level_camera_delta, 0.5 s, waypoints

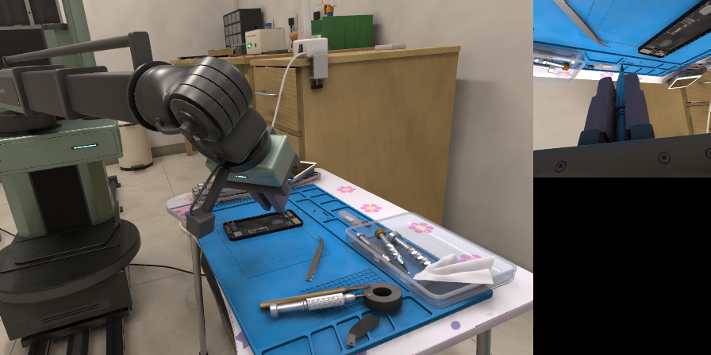R -2 190 466, 31 80 51, -86 1 51, 10. Camera 303, -2 33 94, 100 7 0

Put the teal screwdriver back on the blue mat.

R501502499502502501490
